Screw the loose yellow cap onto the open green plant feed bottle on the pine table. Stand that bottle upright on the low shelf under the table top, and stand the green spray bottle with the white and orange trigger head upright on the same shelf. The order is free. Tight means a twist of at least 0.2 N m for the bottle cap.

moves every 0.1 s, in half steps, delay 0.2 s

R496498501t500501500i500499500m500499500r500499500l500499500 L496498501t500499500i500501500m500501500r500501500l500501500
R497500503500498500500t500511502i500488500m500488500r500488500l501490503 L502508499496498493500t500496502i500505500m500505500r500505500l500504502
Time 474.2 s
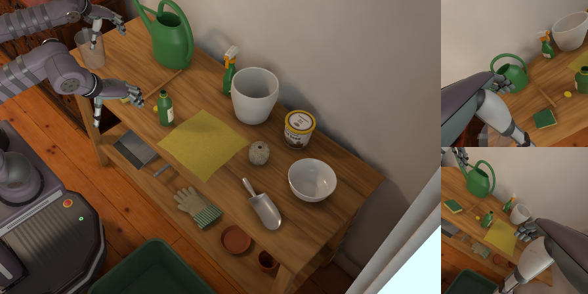C552 R429727454500600500572500570114t515476637i521609641m504609641r487610636l472611618e329702412 L402745562500600500429500430114t515524637i521391641m504391641r487390636l472389618e307707496

R499504509498496501500 L511524496490494482500
R499510517496492501500t500517502i500489500m500488500r500488500l500485501 L524546490483490468500t500495502i500505500m500505500r500505500l500504502
R502516525495488504500t500514500i500488500m500488500r500488500l500488500 L537568485478486455500t500492502i500502500m500501500r500503500
R503524533495482504500t500504500i500499500m500498500r500494500l500496499 L550586474474480443500t500481504i500508501m500504500
R505532540494478506500t500511501i500493500m500496500r500494500l500498500 L558600465471474434500t500493502i500504501m500503500
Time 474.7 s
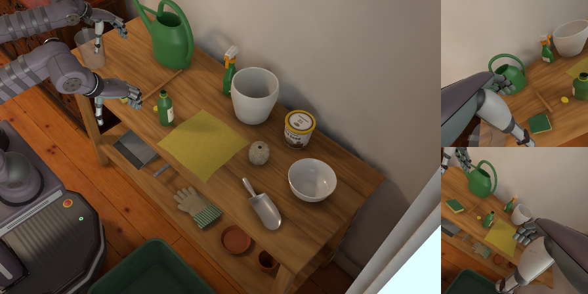C552 R429729456499600499570501572090t515491640i521596641m504596641r487596636l473596621e330702412 L405750561510599494431503428108t515519639i521396641m504396640r488396636l472394620e305707496

R506538549494474506500t500502500i500495500m500495500r500496500l500497500 L562606453469468428500t500506499i500500499m500501500
R508542554491470505500i500495500m500495500 L564608445468464424500i500497499
R508546561491466505500m500499500 L560608435468460424500m500499500
R508550567491462505500t500517500i500491499m500496499 L555606431469456426500i500499500
R507554571491458505500t500501500i500499500m500499500 L545604428467456429500
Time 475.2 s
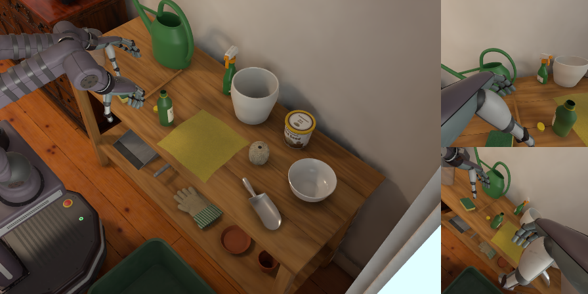C552 R431736465496600493555508583074t515499640i521587641m504588641r488587636l473589621e339701414 L422771550559578481453515413104t515517640i521399640m504398640r488397636l472395621e305708488

R509558575493456504500t500512500i500493499m500495499 L534602427465458429500
R507560578492452503500t500490499i500504500m500500501 L522596433465464434500
R507562578494452502500 L510586442465470442500
R506556572494456502500 L503564454472480455500
R506548561497462503500t500496500m500501500 L500542468481488469500
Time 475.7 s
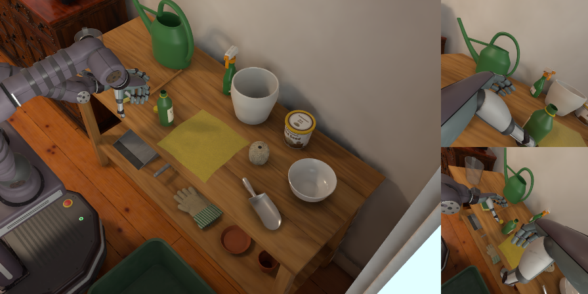C552 R433747478496599486530514594064t515505640i521583640m504585640r488587636l473589621e349701418 L431787538590543488482509402105t515518640i521398640m504398640r488397636l472395621e313715483

R502534544498472501500 L501522483487494481500
R500520525
hold
hold
L497498499
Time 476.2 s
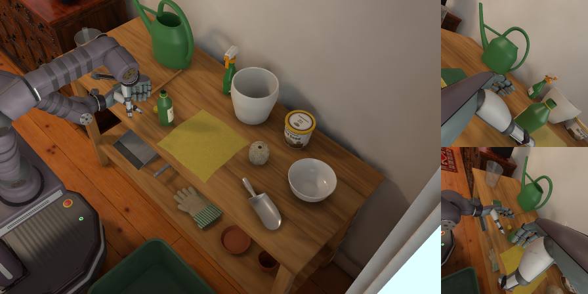C552 R434755488498599483509517598073t515498640i521586640m504586641r488587636l473589621e358702424 L432794533597525491491500400105t515518640i521398640m504398640r488397636l472395621e320719483

hold
hold
hold
R496496499
R494496500 L496496499
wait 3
L500498500i500502500m500501500r500501500l500501500
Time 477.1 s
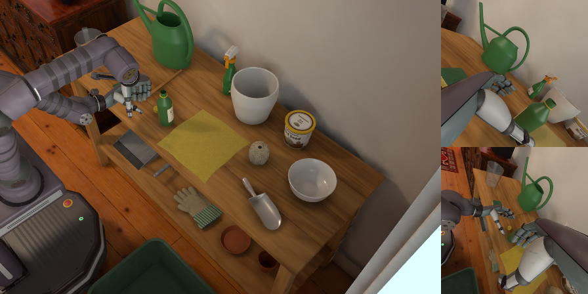C552 R434755488498599484509516598073t515498640i521586640m504586641r488587636l473589621e359702424 L432794533597524491490500400105t515518640i521398640m504398640r488397636l472395621e320719483

L516502499t500496500i500506500m500505500r500505500l500505500
L535508497
L559514495t500496500i500506500m500505500r500505500l500504500
L578518493t500496500i500506500m500505500r500505500l500504500
L588520491t500496500i500506500m500505500r500505500l500504500e556558491
L592522490i500505500m500505500r500505500l500504500
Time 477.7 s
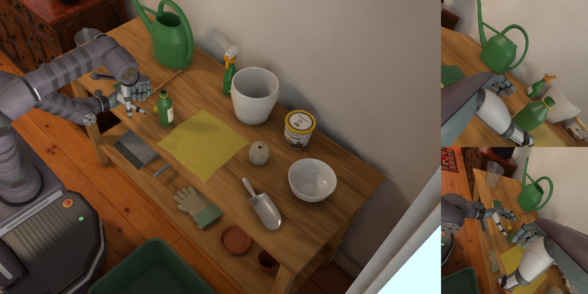C552 R434755488498599484509516598073t515498640i521586640m504586641r488587636l473589621e359702424 L439795532597524491490500400094t515513640i521405640m504403640r488402636l472400621e325724483

L590520491t500497499i500505500m500505500r500505500l500504500
L586520492t500497500i500505500m500505500r500505500l500504500
L574518494t500496500i500505500m500505500r500505500l500504500
L559514493t500494500i500505500m500505500r500505500l500504500
L536508494i500505500m500505500r500505500l500504500
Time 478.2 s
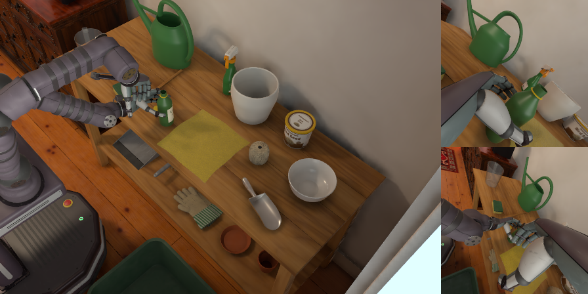C552 R434755488498599484509516598073t515498640i521586640m504586641r488587636l473589621e358701424 L457800530597524491491500400080t516508640i521414640m504412640r488411636l472407621e335735483

Lt499495500i500505500m500505500r500505500l500504500
Lt499495500i500505500m500505500r500505500l500504500
Li500505500m500505500r500505500l500504500
Lt500496500i500505500m500505500r500505500l500504500
L498498501t500496500i500505500m500505500r500505500l500504500
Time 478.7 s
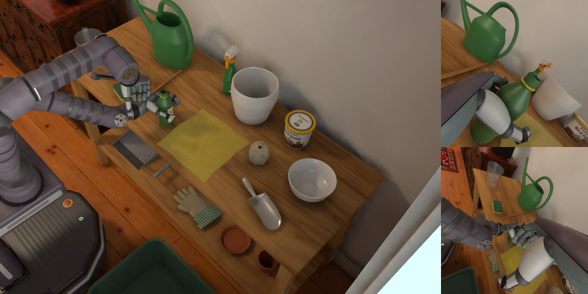C552 R434755488498599484509516598073t515498640i521586640m504586641r488587636l473589621e358701423 L463801530597525491490500400064t515500640i521422640m504419641r488418636l472414621e338738484

Lt500496500i500505500m500505500r500505500l500504500
Lt500496500i500505500m500505500r500505500l500504500
Lt500496500i500504500m500505500r500505500l500504500
Lt500496500i500505500m500505500r500505500l500504500
Lt500496500i500504500m500505500r500505500l500505500
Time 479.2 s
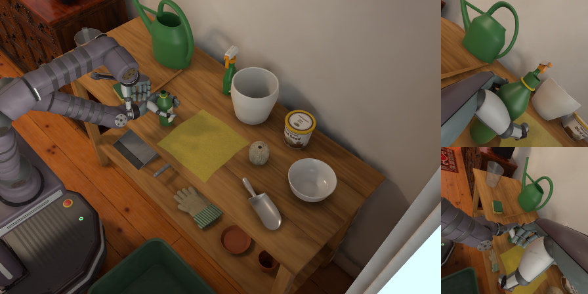C552 R434755488498599484509516598073t515498640i521586640m504586641r488587636l473589621e358701424 L463801530596525491490500400050t515493640i521430640m504427641r488426636l472420621e338739484

Lt500496500i500504500m500505500r500505500l500505500
Lt500496500i500504500m500505500r500505500l500505500
Lt500496500i500504500m500505500r500505500l500505500
Lt500495500i500504500m500505500r500505500l500505500
Lt500495500i500504500m500505500r500505500l500505500
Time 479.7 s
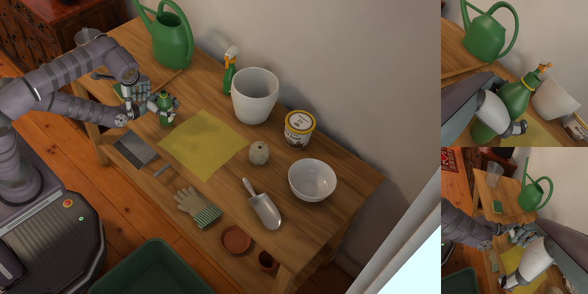C552 R434755488498599484509516598073t515498640i521586640m504586641r488587636l473589621e358701424 L463801530596524491490500400038t515488640i521435640m504434641r488433636l472427621e338739484

Lt500501500i500504500m500505500r500505500l500501500
Li500504500m500505500r500505500
Li500505500m500505500r500505500
Li500505500m500505500r500505500
Lt500499500i500505500m500505500r500505500
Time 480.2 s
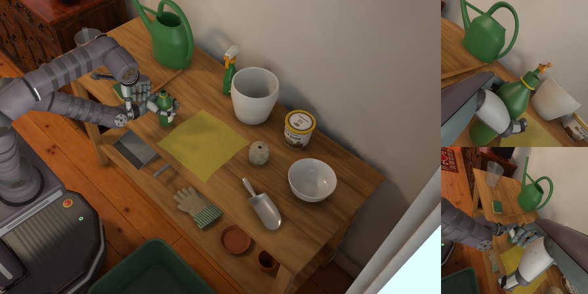C552 R434755488498599484509516598073t515498640i521586640m504586641r488587636l473589621e358701424 L463801530596525491490500400029t515487640i521442640m504443641r488442636l472430621e338739484

Li500505500m500505500r500505500
Li500505500m500505500r500505500l500499500
Li500505500m500505500r500505500
Li500505500m500504500r500505500
Lt500491499i500502499m500501499r500505500l500501500
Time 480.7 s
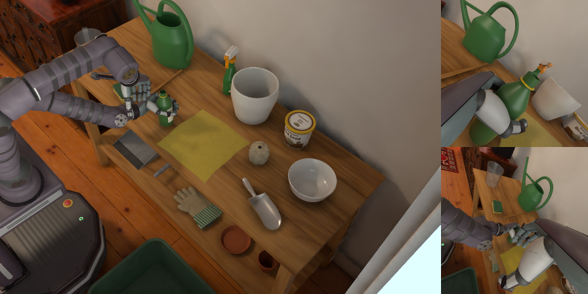C552 R434755488498599484509516598073t515498640i521586640m504586641r488587636l473589621e358701424 L463801530596525491490500400021t515487640i521450641m504451641r488450636l472430621e338739484

Lt501480497i499506497m500502498r500503499
Lt502470494i499510494m500504497r500504498l500502499
R498498501 L496496501t501474494i499511494m500504497r501505497l500502499
R500502513499498503500 L490486501t501479495i499511494r501506497
R503508528500496506500 L482472504t500482496i498510496r501506497
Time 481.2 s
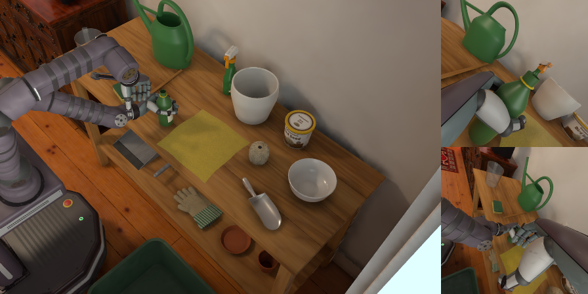C552 R434755488498599484509516598073t515498640i521586640m504586641r488587636l473589621e358701424 L463801530597524491490500400009t516478638i521454639m504455639r487452636l472431621e338739484

R509524552499490504500 L461456509i498508497
R516540571503482501500 L436448518499498498500e455446492
R519560587506470494500 L405450526e440434491
R520574595509460490500 L386458531
R519584599512452485500 L374470532497498499500
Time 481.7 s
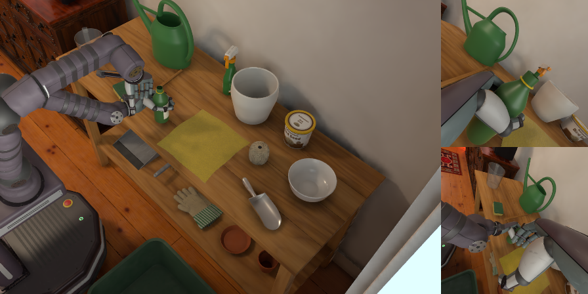C552 R436759496497599484502516599073t515498640i521586640m504586641r488587636l473589621e366703429 L457795531597524491491499400004t515475637i520454638m504458637r487454635l472431620e332731483

R517590600514448485500 L371482531
R513590601516444486500 L376492527498500501500
R511590602516440490500 L383500523499502503500
R508588605513438495500 L395506519501506502500e451456525
R507588607509436501500 L406510515501508504500e460464526
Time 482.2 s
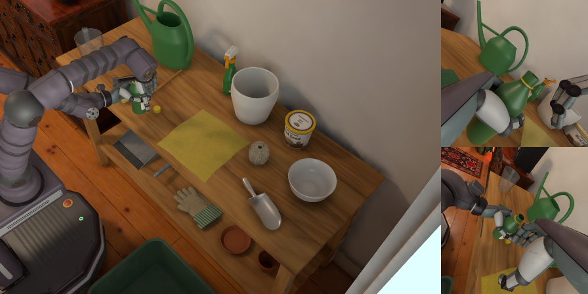C552 R441776516509599493470510595073t515498640i521586640m504586641r488587636l473589621e379708440 L433791537597523492492498400004t515475637i520454638m504458637r487454635l472432620e319717487

R505586608505438509500 L422510512501512504500e469470532
R504586604502442512500 L438508511501516504500e475472538
R500584593499450515500 L458502512501518502500
R499580577498460513500 L475496513501520502500t500484497r501506497
R497572552498472511500 L488488515502520499500
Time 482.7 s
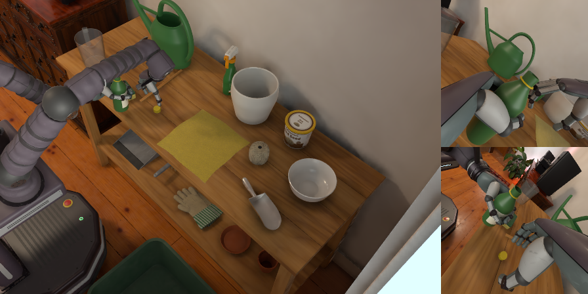C552 R443792535508600501436504577073t515498640i521586640m504586641r488587636l473589621e394719455 L418793540596525486486499401004t515475637i520454638m504458637r487454635l472432620e313712491

R496558533498482507500 L494484515501518497500
R497538516
L498492505
hold
L498496501
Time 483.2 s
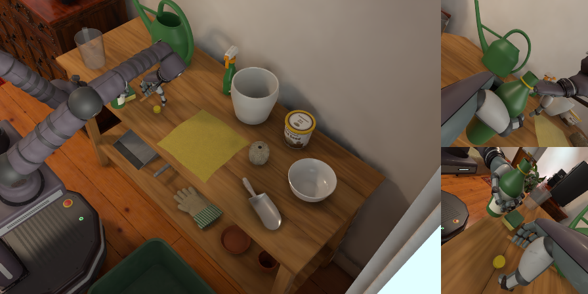C552 R442806546500600500422500563073t515498640i521586640m504586641r488587636l473589621e403733469 L415791542593525474474500404004t515475637i520454638m504458637r487454635l472432620e311708501

hold
hold
R497514497t500505500i500495500m500495500r500495500l500495500
R496528495
R496542495i500495500m500495500r500495500l500495500
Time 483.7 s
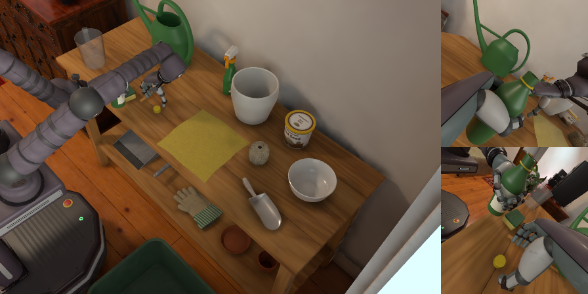C552 R442807546500600500422500563073t515498640i521586640m504586641r488587636l473589621e403733469 L415791542593525474473500404004t515475637i520454638m504458637r487454635l472432620e311708501

R495544498t500503500i500495500m500495500r500495500l500495500
R496544499t500503500i500495500m500495500r500495500l500495500
R496538499i500495500m500495500r500495500l500495500
R497526499t500503500i500495500m500494500r500495500l500495500
Rt500503500i500495500m500494500r500495500l500495500
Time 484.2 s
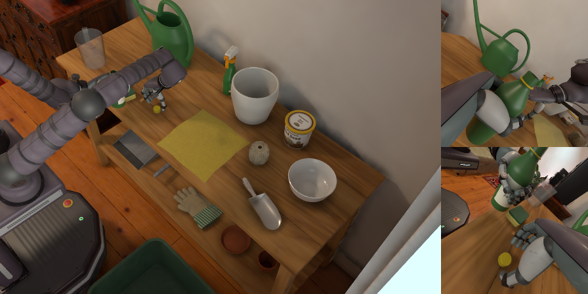C552 R442815546500600500422500563057t515505640i521577640m504578641r488578636l473580621e405735469 L415791542593525474473500404004t515475637i520454638m504458637r487454635l472432620e311708501

Rt500503500i500495500m500494500r500495500l500495500
Rt500504500i500496500m500494500r500495500l500495500
Rt499504500i500496500m500494500r500495500l500495500
Rt499504500i500496500m500494500r500495500l500495500
Rt500504500i500496501m500494500r500495500l500495500
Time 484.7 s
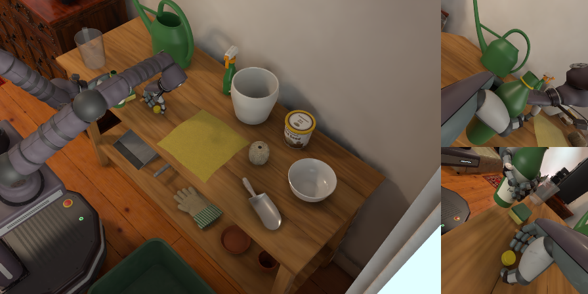C552 R442818546500600500422500563046t516509640i521570640m504569641r488571636l473573621e405736469 L415791542593525474473500404004t515475637i520454638m504458637r487454635l472432620e311708501

Rt500504500i500496500m500494500r500495500l500495500
Rt500505500i500495500m500494500r500495500l500495500
Rt500505500i500494500m500494500r500495500l500495500
Rt500505500i500495500m500494500r500495500l500495500
Rt500505500i500495500m500494500r500495500l500495500
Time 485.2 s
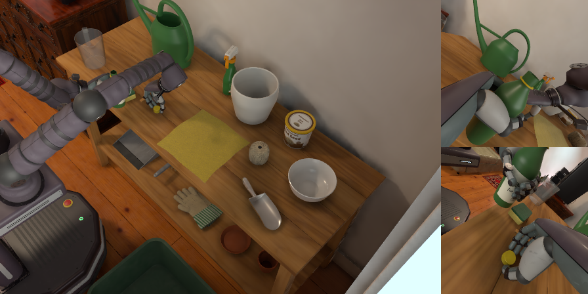C552 R442818546500600500422500563029t515516640i521563641m504559641r488562636l473564621e405736469 L415791542593525474473500404004t515475637i520454638m504458637r487454635l472432620e311708501

Rt500501500i500494500m500499500r500495500l500495500
Rt500503500i500499500m500498499r500493500l500493500
Rt501513498i500495498m500496498
Rt502524495i499491496m500494497 Lt500484497i500508497r502506497
Rt501522495i499490496
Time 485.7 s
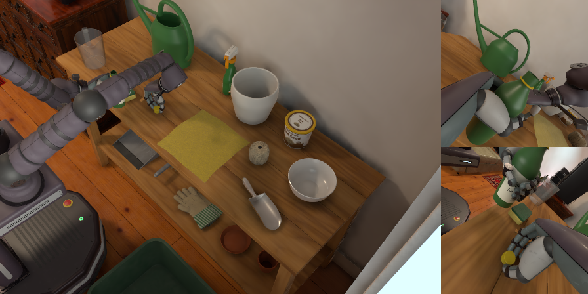C552 R442818546500600500422500563024t515517640i521558641m504555641r488554636l473556621e405736469 L415791542593525474473500404004t515475637i520454638m504458637r487454635l472432620e311708501

Rt501521495i499487496m500491497r500497500l500498500
R498496501i499486495 L497498499
R498490505499498496500 L497496491501498504500
R499484509497492492500t501521495 L495496479501494508500
R496486514494480481500 L490498463500492513500
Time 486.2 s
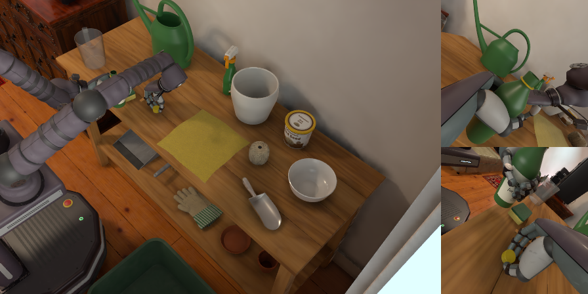C552 R442818546500600500422500563020t516521640i521559641m503554642r488549636l473552621e405736469 L415791542593525474473500404004t514475637i520454638m504458637r488454634l472431620e311708501

R495492516487464468500t501522494i499485494m501491496 L481504450500488513500
R488496508482450460500t501523494 L472510444500488513500e472504429
R484494495478438455500 L467516441499490511500
R476484472477430457500t501525493i498484493m501491495 L464518443501492508500i499507498r500505497l500502500
R469470453476424462500t501526492i498483493m501490495 L462522445500492506500
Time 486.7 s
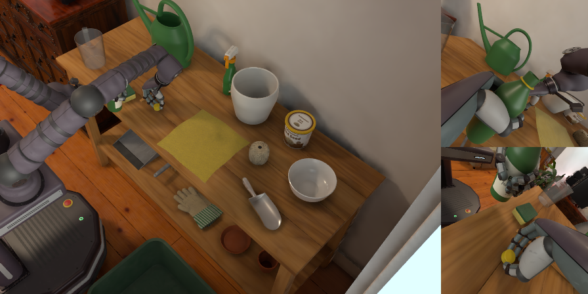C552 R442816548517598495413518545020t516521640i522559641m504554642r488549636l473552621e401733474 L413793534593532480479498402004t514475637i520454638m504458637r488454634l472431620e305708490

R460456433477420470500t501528492 L463526447501494504500
R451440419478418478500 L464526451
R442426412477416489500 L466528455502500499500t501483497r501503498
R435416408476416498500 L469528458501500497500e504512482
R427410411475418508500 L473530463501502496500e513514483
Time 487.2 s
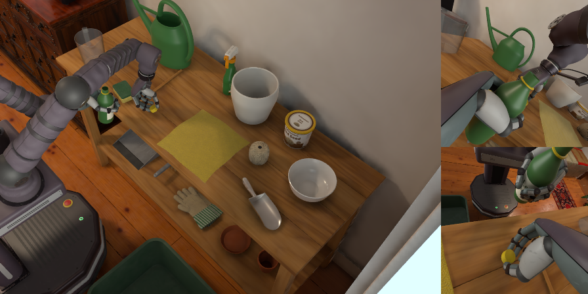C552 R438810538541591497409541498020t515521640i522558641m504554641r488549636l473552621e393723470 L407797525593534484484498401005t514475637i520453639m504458637r488455634l471432620e302709482

R421408417476420517500 L480528465500504494500e519518483
R414408428477422525500 L485530469500508494500e525522481
R408410441477424533500 L494530475499510492500
R401418458477426539500 L504532482501512489500
R401428475477430544500 L514532487500514487500t502483497i500509497r500502499
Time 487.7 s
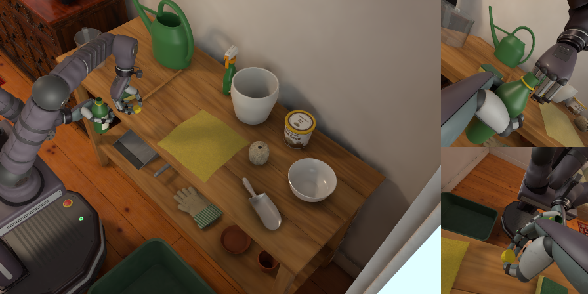C552 R422792521534594506427530439020t515521640i522558641m504554641r488549636l473552621e382711456 L402804517593531482481499402005t514475637i520453639m504458637r488454633l472432620e306713477

R410450495481440543500 L530530494500518487500
R422468507484452539500 L541526503500520487500
R443488513489468529500 L545522508500520487500
R463500510493482517500 L542516511501518489500
R481502506497492510500 L528508507
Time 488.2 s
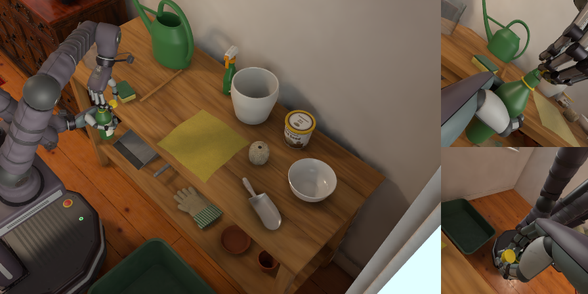C552 R405781517508600503453506412020t515521640i522558641m504554641r488549636l473552621e381710456 L406809514593524473472501404005t514475637i521453639m504458637r488454633l472432620e316720476

hold
hold
Lt503483497r501502500
Rt503528492i497482493
hold
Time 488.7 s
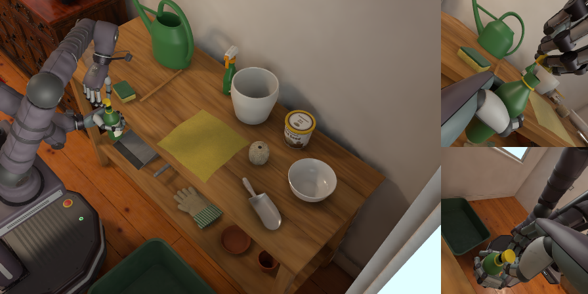C552 R401781518499600500460500408020t515521640i522558641m504554641r488549636l473552621e382711459 L412811515592519466465503406005t514475637i521453639m504458637r488454633l472432620e324725479

R497500499
R501508497501500502500
R505514496503500503500
R505520496
R501520497t500527492
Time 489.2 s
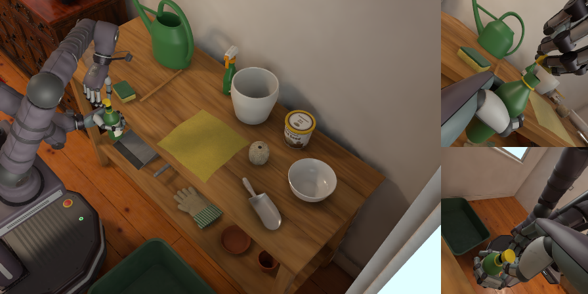C552 R401782518499600500460500408020t517521640i520559641m504554641r488549636l473552621e382711459 L412811515592519466465503406005t515475637i521453639m504458637r488453634l472432620e324725479

R497514499501500502500
Lt504483497i498508497l500502499
hold
hold
hold
